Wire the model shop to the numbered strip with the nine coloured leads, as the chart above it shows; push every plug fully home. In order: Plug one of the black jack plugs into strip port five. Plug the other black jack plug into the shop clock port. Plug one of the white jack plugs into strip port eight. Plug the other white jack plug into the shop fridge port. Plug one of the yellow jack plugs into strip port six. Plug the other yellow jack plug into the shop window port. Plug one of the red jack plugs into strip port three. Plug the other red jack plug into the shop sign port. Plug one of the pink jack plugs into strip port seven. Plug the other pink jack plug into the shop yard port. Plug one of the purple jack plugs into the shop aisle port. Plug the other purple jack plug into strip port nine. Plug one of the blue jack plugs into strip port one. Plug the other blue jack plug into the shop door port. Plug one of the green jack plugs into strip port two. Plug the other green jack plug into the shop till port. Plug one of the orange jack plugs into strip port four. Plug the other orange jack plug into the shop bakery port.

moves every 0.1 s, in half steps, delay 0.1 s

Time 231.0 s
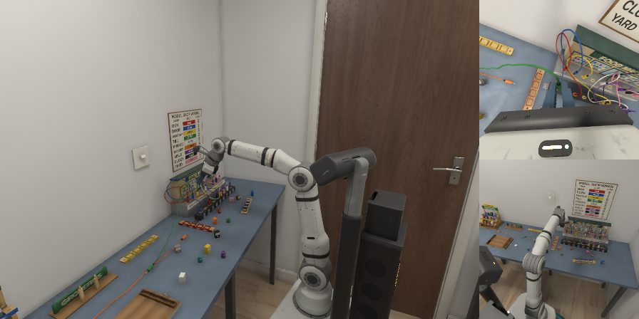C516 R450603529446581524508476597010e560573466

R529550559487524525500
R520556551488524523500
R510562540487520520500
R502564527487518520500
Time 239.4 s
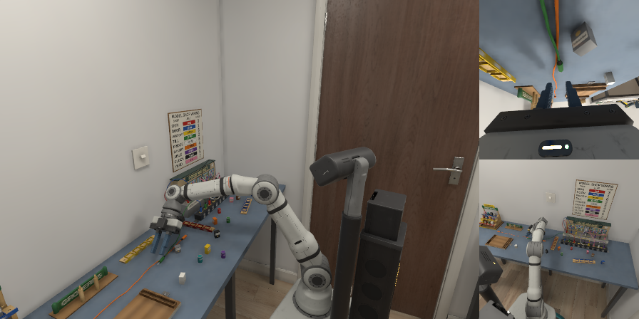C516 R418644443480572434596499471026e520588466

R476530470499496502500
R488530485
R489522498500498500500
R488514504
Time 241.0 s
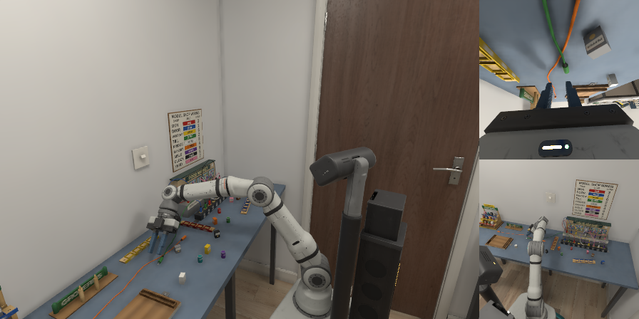C516 R419642448482572433597500474026e521588468

R525492509
hold
hold
hold
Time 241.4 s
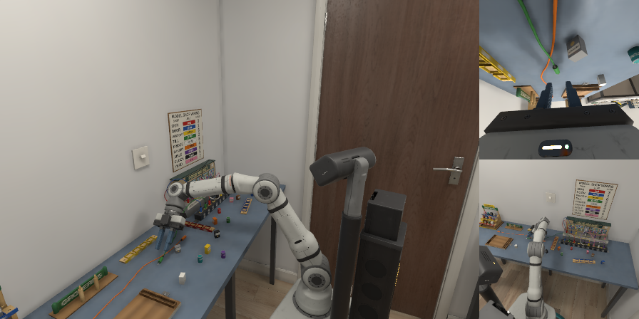C516 R423641449482572433597500474026e523586468

hold
R500502504500492500493
R498506506500484500500
R496522502500482500500
R496534495500482500500
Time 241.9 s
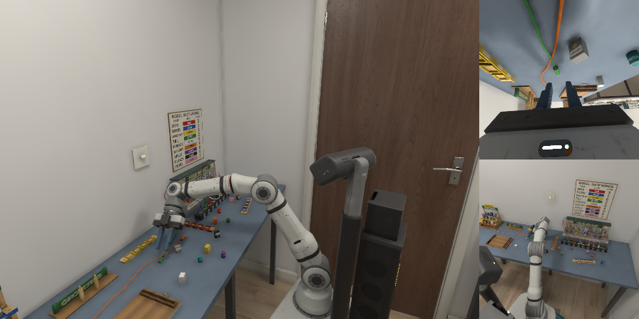C516 R422642450486572432598500480024e521588469

R499540494500486500500
R500538496500492500500
R501526498
R498518499
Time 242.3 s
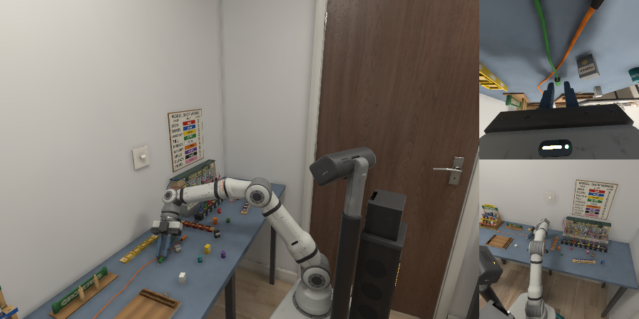C516 R422650449493572431599500490019e516591469

R500508500
hold
hold
R500504500500500500481
hold
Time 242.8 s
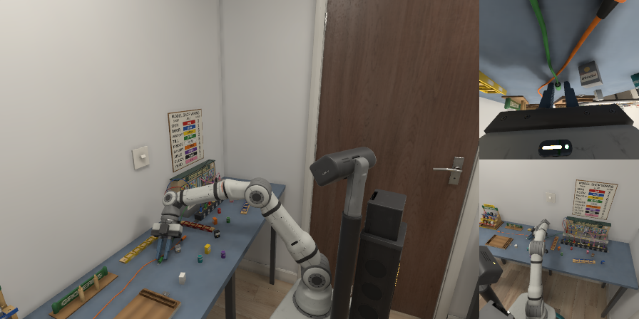C516 R422651449493572431599500490019e516591470

hold
hold
hold
hold
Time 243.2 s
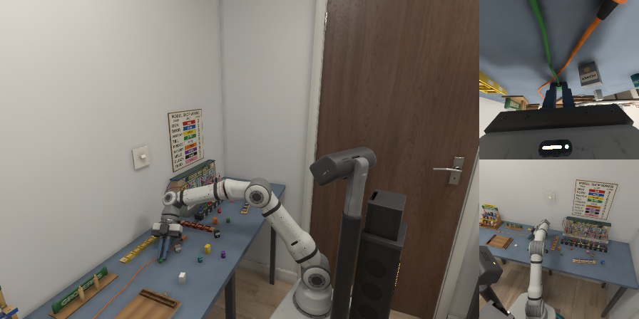C516 R422651449493571430599500490010e516591470

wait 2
R502490501504498500500
R501472506506496502500
R504446512510494506500
R506430520515490510500
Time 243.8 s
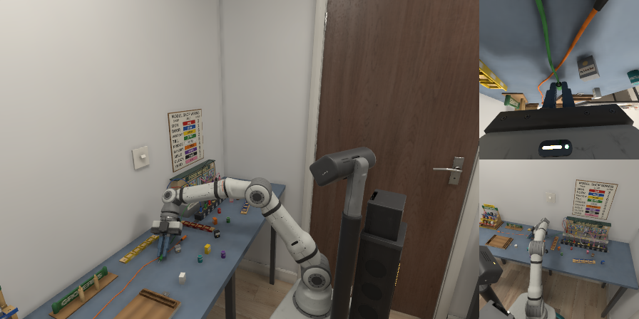C516 R422646450493574433600503493010e517590469

R508414529521486511500
R506408535525482513500
R508402539527482517500
R510400540527482517500
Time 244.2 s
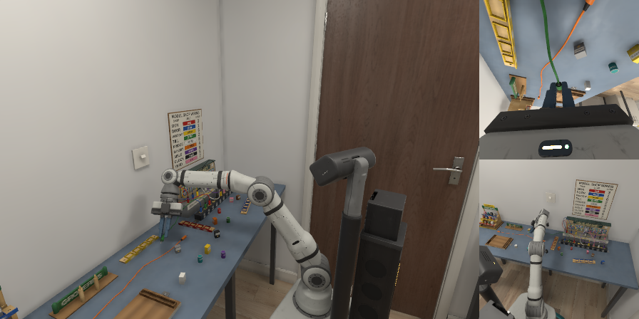C516 R424626457492584447599513506010e519589469

R511404543528480516500
R510412547528480516500
R511428557528480516500
R514448571528480516500
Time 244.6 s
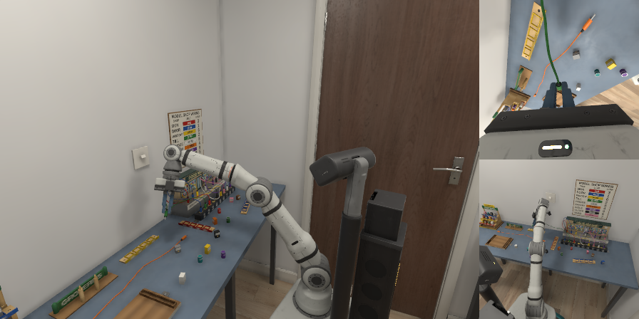C516 R426607468488592464595522524010e516591470

R515474584528480516500
R519490596529482518500
R521502604529482518500
R522506607530480517500
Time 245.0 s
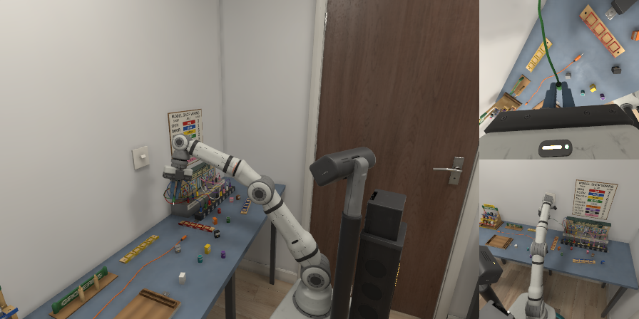C516 R430604488480596481587527542010e522588473

R519510607530480517500
R521508608530482517500
R522508609530482517500
R521508608530480517500
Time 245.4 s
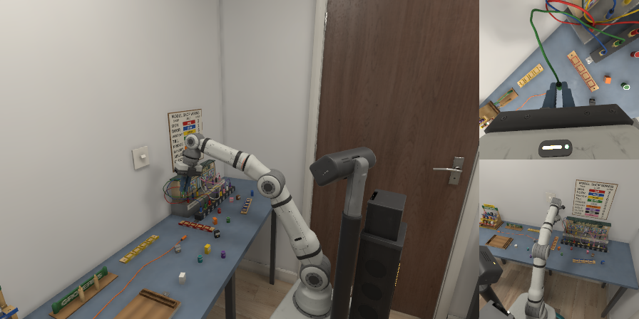C516 R434605508471596496577526558010e529584476

R522510607529480518500
R522510607529482518500
R522510607530482517500
R521512608530482517500
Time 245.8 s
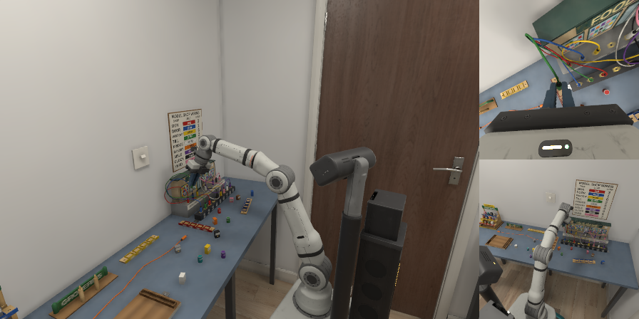C516 R440608534457590512563520575010e540580479

R522516607529482518500
R523518605527480517500
R521520601528482516500
R516524593528484516500
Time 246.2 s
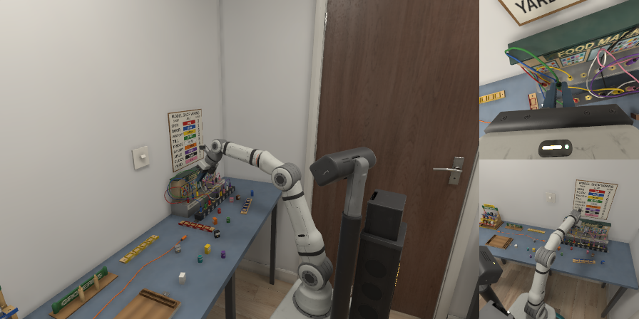C516 R444611557445580522549510587010e546579482

R508532572524484515500
R501540553519488512500
R496544533513492509500
R493544515508496505500
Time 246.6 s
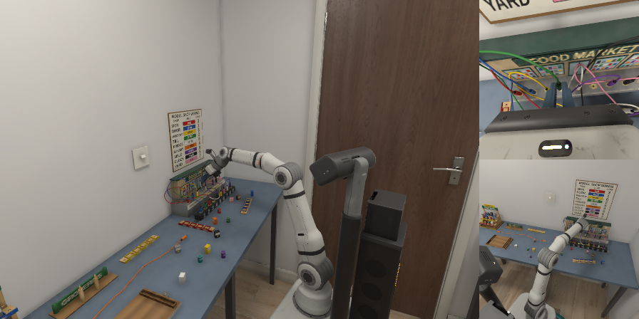C516 R445619569436571527540501592010e547580485

R496536507503498502500
R496526502
R500514500
hold
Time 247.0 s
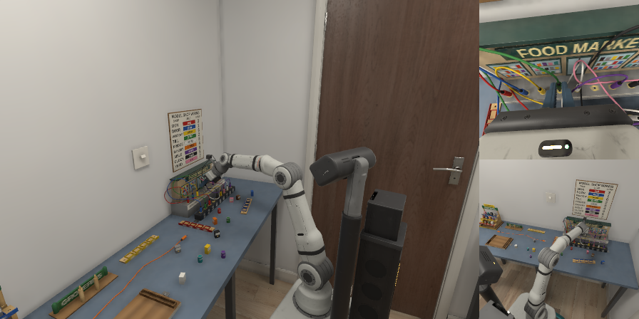C516 R445625570435570528539500592010e547580485

hold
hold
hold
R500506500
R499512502
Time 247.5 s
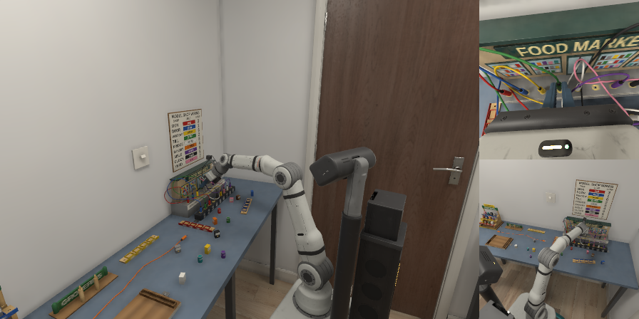C516 R445625570435570528539500592010e547580485

R499516502
R500518500
R501518498
R500514500
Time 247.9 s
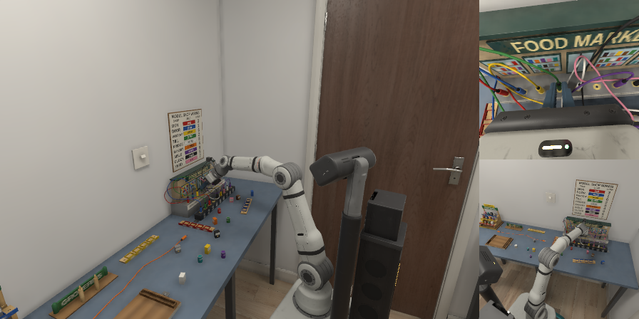C516 R444629570434570528539500592010e547580486

hold
hold
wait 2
R499516502498500496500
R499524502
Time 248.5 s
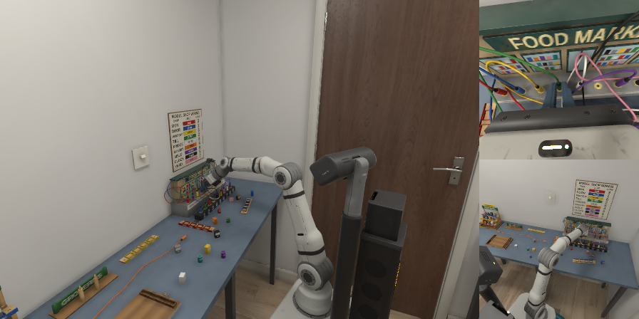C516 R445629570434570528539500592010e547580486

R499526502499500494500
R499530502
hold
hold
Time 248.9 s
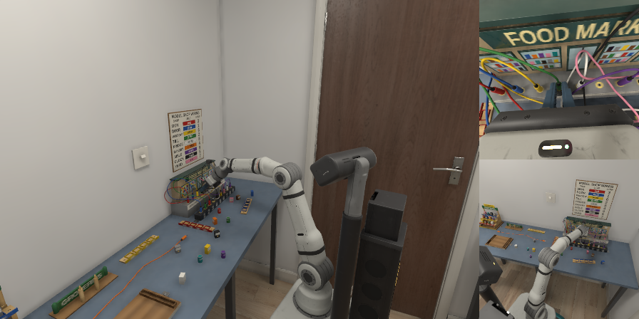C516 R444632570435570528539499592010e546580486

R499510502497500498500
R502502501498500499500
R502500501500500500500
hold
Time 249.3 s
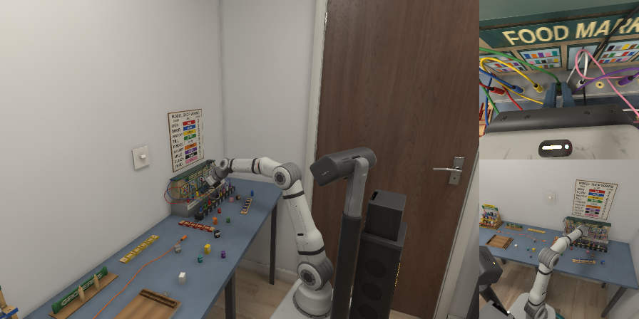C516 R444632570435570528539500592010e546580486

hold
R502500501500500500512
hold
hold
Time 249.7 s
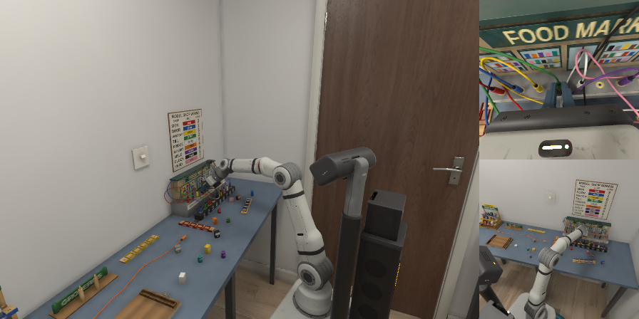C516 R445632570434570528539500592018e547580486

hold
hold
hold
R510488495
R521476490
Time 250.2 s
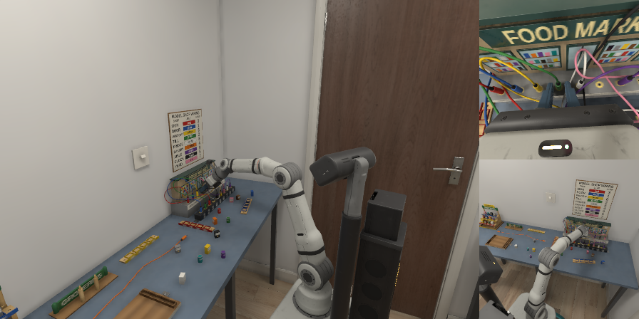C516 R445631570434570528539500592022e547580485

R533462486500498496500
R537458483503494492504
R540450483506490487500
R541446481506486483500
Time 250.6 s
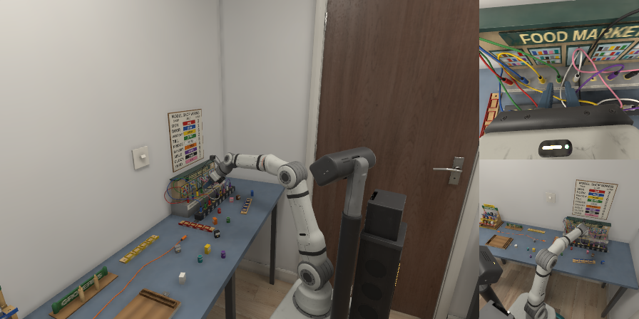C516 R453622566437573527535496594026e552577481

R537448476510482478500
R527454470512478474500
R513464458511476472500
R500476448511476472500
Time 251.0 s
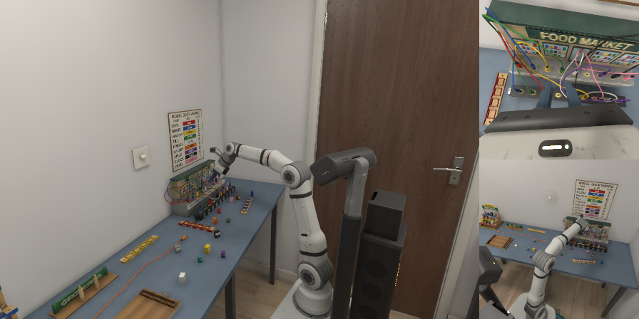C516 R459612560447582524518484597026e553576479

R490484439511476472500
R482490432511476472500
R479496429511476472500
R479496429510476473500
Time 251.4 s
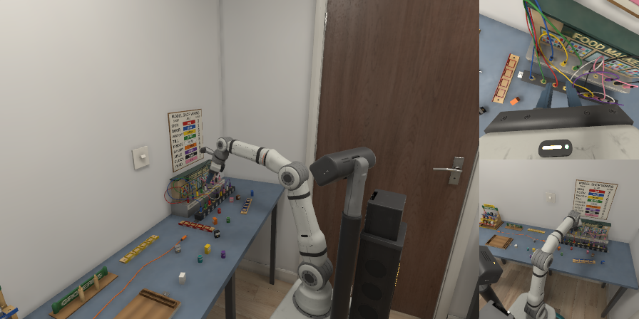C516 R455610545461589523496474596026e550577476

R481498430510478473500
R479500429511478472500
R479502429511476472500
R479506429510476473500
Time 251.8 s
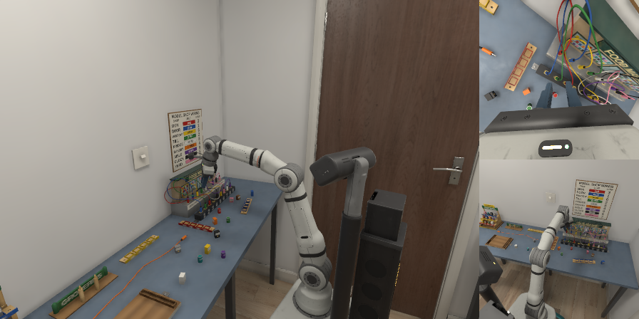C516 R451609530476594525474469591026e544578473

R481508430510476473500
R479506429513476473500
R479508429511476472500
R479508429510476473500
